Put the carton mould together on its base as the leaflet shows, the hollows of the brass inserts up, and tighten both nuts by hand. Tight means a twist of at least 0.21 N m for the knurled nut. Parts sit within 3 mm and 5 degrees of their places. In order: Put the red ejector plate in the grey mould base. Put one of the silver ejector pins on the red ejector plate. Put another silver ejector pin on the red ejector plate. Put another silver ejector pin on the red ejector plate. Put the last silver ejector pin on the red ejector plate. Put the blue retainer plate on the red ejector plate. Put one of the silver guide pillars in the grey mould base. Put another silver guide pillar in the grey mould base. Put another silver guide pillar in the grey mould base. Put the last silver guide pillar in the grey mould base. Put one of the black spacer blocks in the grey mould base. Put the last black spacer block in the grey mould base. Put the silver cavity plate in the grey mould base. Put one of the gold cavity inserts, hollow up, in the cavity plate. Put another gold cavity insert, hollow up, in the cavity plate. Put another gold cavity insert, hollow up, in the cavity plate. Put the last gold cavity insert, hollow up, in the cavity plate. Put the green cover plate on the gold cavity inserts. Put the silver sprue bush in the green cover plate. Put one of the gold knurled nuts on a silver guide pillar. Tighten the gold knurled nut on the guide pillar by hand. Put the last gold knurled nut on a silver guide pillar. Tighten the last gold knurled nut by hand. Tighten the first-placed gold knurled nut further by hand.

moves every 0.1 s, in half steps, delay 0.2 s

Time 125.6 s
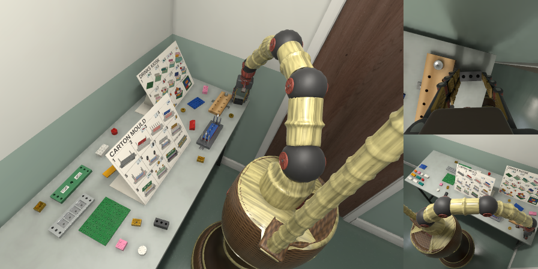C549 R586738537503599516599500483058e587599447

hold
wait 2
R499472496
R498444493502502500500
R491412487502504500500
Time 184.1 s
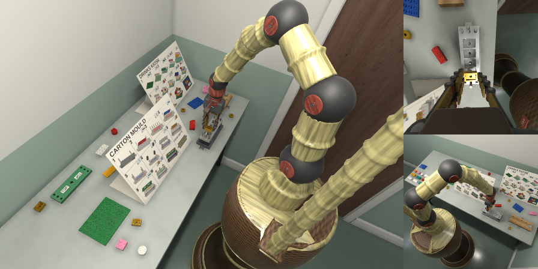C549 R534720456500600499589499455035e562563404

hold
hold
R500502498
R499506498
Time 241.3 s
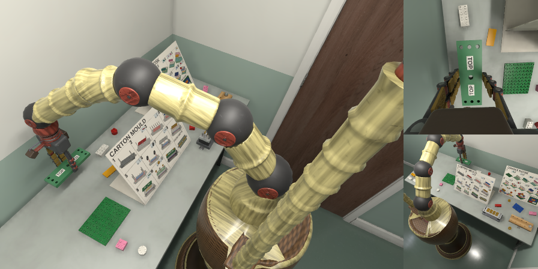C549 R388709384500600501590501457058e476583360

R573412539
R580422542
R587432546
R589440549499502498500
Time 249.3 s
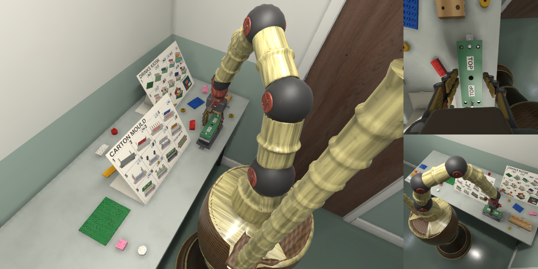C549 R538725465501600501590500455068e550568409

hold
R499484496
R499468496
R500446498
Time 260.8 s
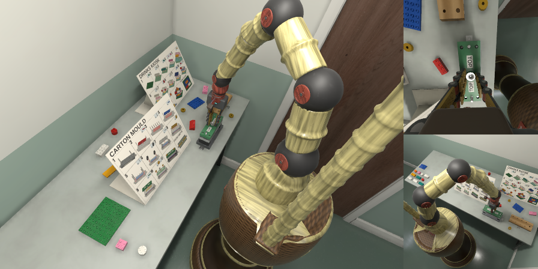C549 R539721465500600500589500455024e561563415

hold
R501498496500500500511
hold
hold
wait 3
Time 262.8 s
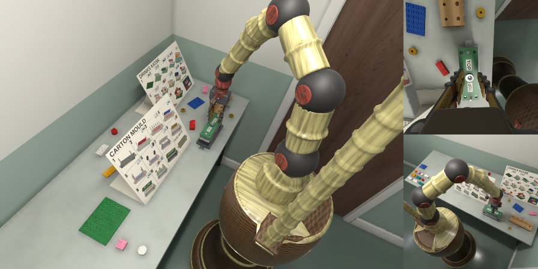C549 R542714470500600500589500455035e564560413

R566494576
R566498576
R565510572
R563524569
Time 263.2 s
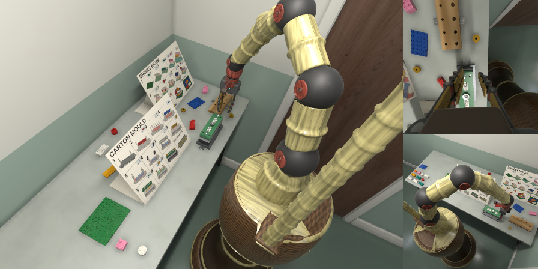C549 R556712486500600499589500455040e571562420

R555546561502500499500
R545566550
R531578534
R520578519
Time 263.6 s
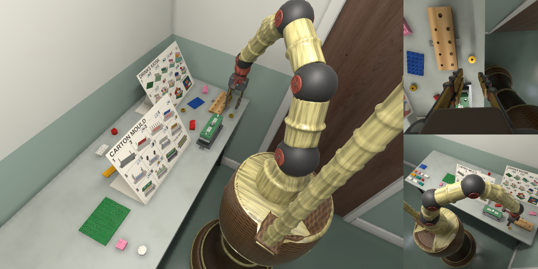C549 R568720501500600499589500455040e577570431

R509562506
R502542499
R499518496
R499504496
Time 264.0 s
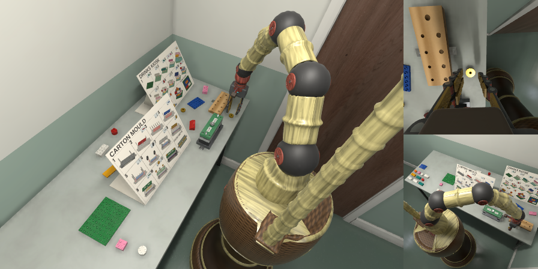C549 R572735506500600499589499455040e579582441

hold
hold
hold
hold
R500498498
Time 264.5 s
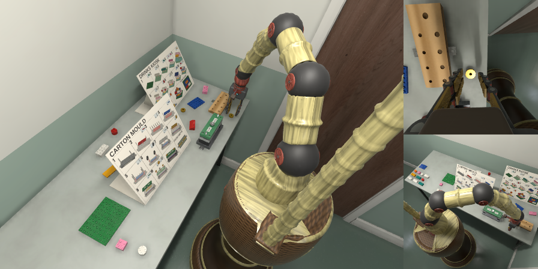C549 R572737505500600500589500455040e579584442

hold
hold
hold
R501510496
R501522496
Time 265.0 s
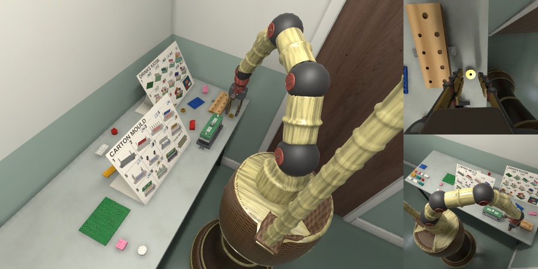C549 R572737505500600500589500455040e579584442

R501524496
R500514500
hold
hold
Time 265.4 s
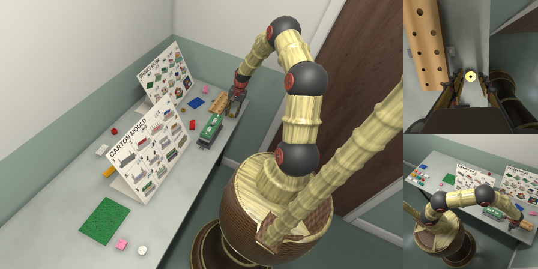C549 R572741506500600500589500455040e578587443

R499496496502500500460
hold
R500496498
hold
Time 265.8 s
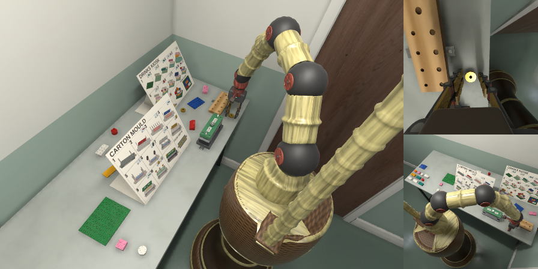C549 R572742505500600500589500455040e578588444

hold
hold
hold
hold
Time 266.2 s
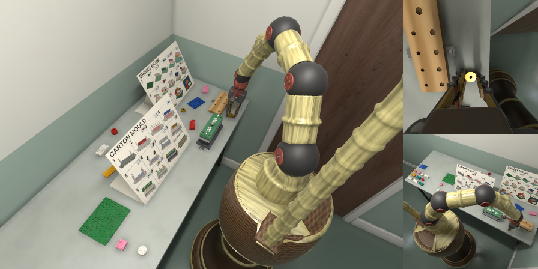C549 R572742505500600500589500455028e578587444

hold
hold
R499474496
R498446493500498500500
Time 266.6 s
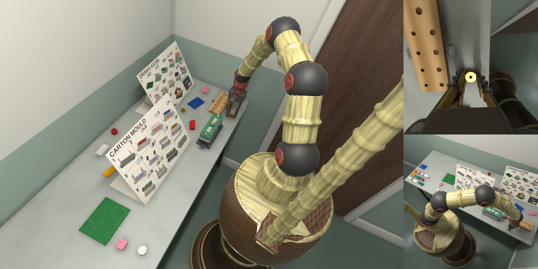C549 R572742505500600500589500455027e578587444

R493418488500490500500
R487406476498478500500
R476404465500470500500
R466414455498464500500
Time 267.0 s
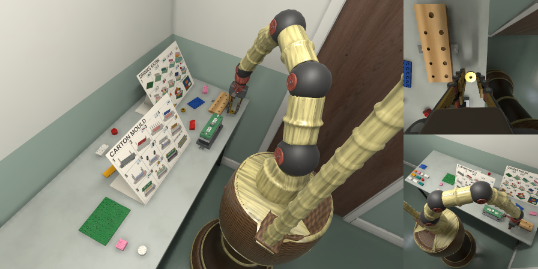C549 R571730504500600501591500459027e578580439

R457430442498462500500
R449444432498462500500
R444460425498462500500
R441474420498460500500
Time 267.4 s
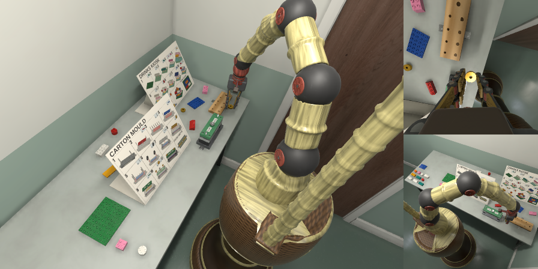C549 R562713491501600501599500488027e575564423

R440486415498460501500
R440492415498462501500
R440496417498462501500
R440500417500460502500
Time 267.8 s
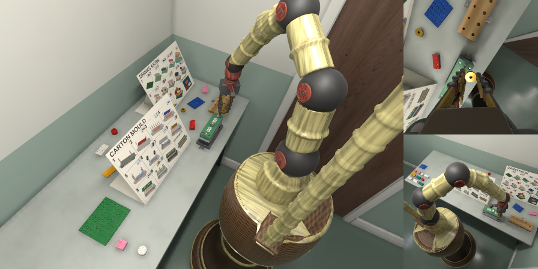C549 R551709476501600501599499513027e570558415

R440502415500460502500
R442502416498462500500
R448506425498466500500
R457510440498472501500
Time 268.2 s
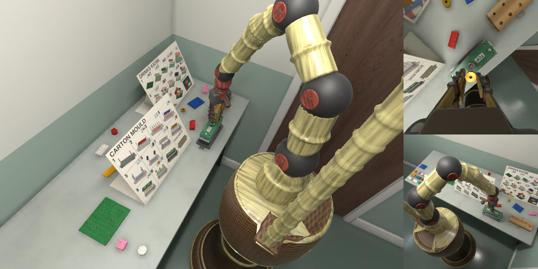C549 R536710457501600501590499544027e563554403

R474518463500484502500
R489520485500486502500
R499514496498454501500
R500504498498416500500
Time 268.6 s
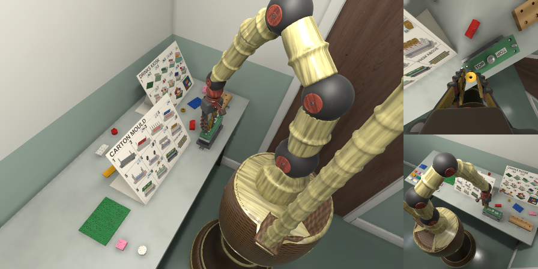C549 R530713448501600501583499556027e560555401

R502498499500396500500
R500496498502392500500
R500496498502392500500
R500498498500392500500
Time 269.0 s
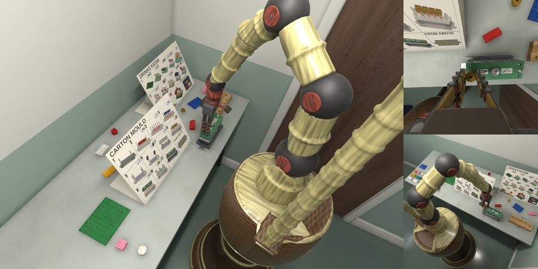C549 R530715449500600500535500594027e559556402

R500498498500392500500
R502496499500392498500
R502496499500392498500
R500496498500392500500
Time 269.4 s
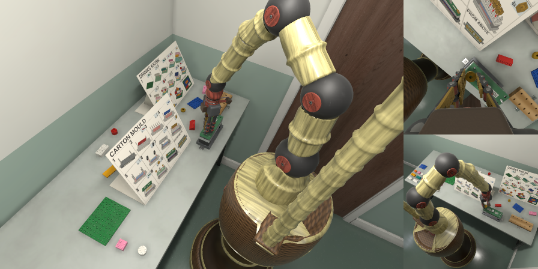C549 R530715449500600500457500590027e559556402

R500498498500392500500
R502496499500392500500
R502496499500392500500
R500496498500400500500
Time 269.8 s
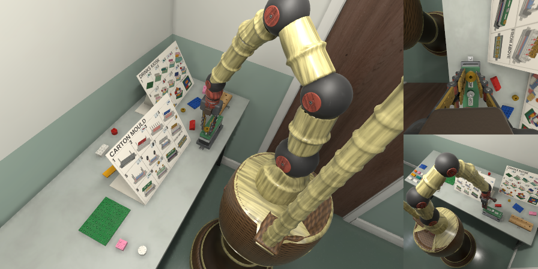C549 R530715449500600500402500522027e559556402

R500496498500436500500
hold
R500496498500496500500
hold
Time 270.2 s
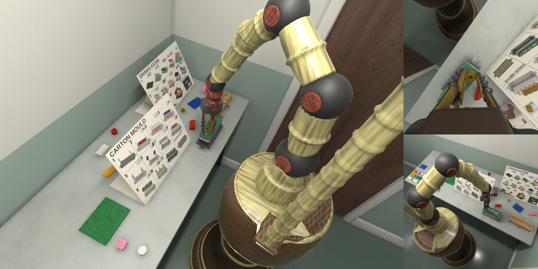C549 R530714449500600500403500474027e559556402

R502498499
R502502499
R500506498
R500506498
R500504498
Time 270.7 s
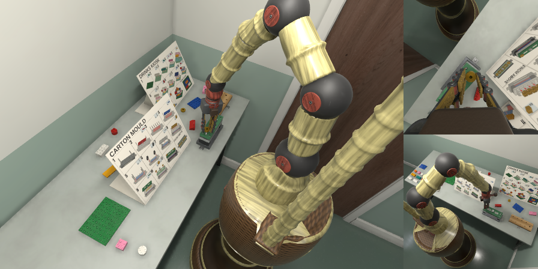C549 R530715449500600500404500473027e559556402

R500502498
R501502496
R502502499
R502504499
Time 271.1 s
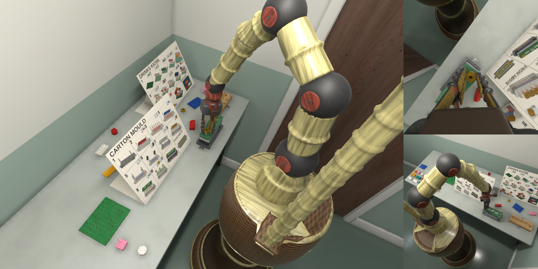C549 R530717448500600500404500474027e558557403

R500506498
R500506498
R500506498
R500506498
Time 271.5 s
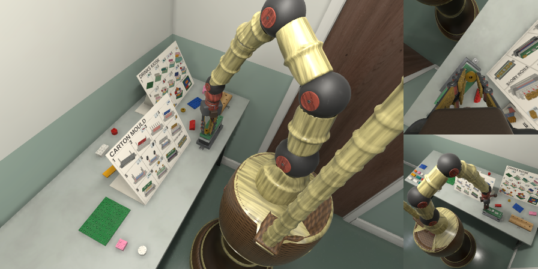C549 R530718448500600500404500474027e557558404

hold
R500500498
hold
hold
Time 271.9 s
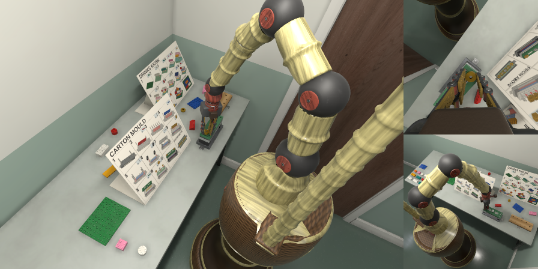C549 R530719448500600500404500474027e557559405

R500500498500544500500
R500500498500590500500
R500500498500610500500
R500500498500610500500
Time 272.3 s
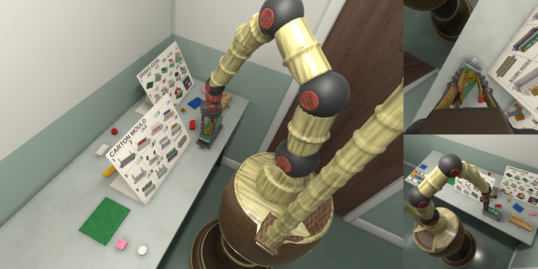C549 R530719448500600500400500495027e557559405

R500500498500610500500
R500500498500612500500
R500500498500612500500
R500500498500610500500
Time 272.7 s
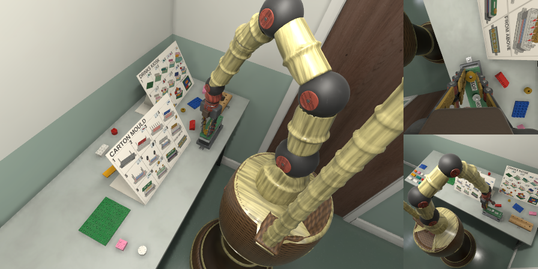C549 R530719448500600500428500569027e557559405

R500500498500610500500
R500500498500612500500
R500500498500612500500
R500500498500612500500
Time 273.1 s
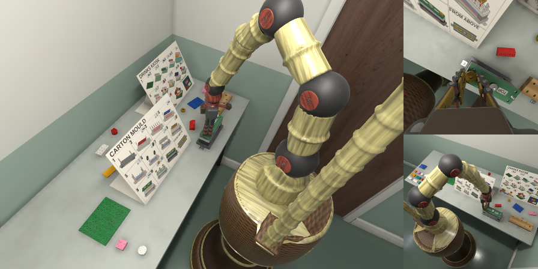C549 R530719449500600500500500600027e557559405

R500500498500610500500
R502500499500610500500
R502500499500612500500
R502500499500612500500
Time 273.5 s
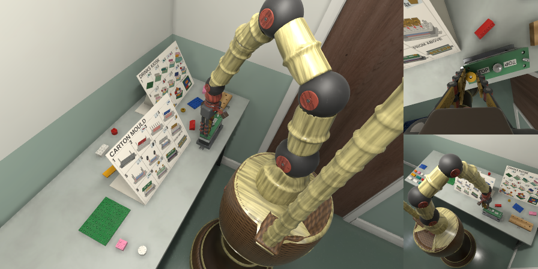C549 R530719449500600500573500568027e557559405

R500500498500610500500
R500500498500610500500
R500500498500612500500
R501500496500612500500
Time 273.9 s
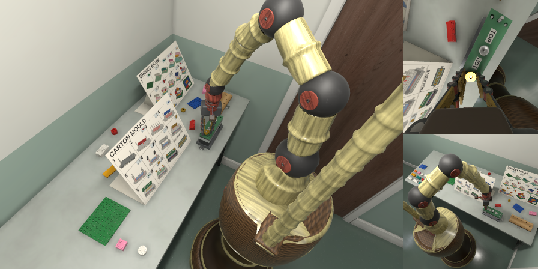C549 R530719449500600500600500494027e557559405

R501500496500610500500
R501500496500610500500
R501500496500612500500
R501500496500612500500
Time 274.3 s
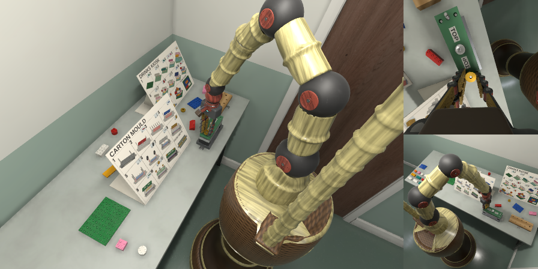C549 R530719449500600500564500423027e557559405

R501500496500612500500
R500500498500610500510
R500500498500610500500
R499500498500604500500
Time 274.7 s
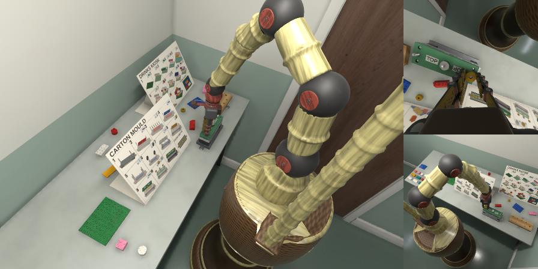C549 R530719449500600500487500401027e557559405

R499500498500566500500
R500500498500526500500
hold
hold
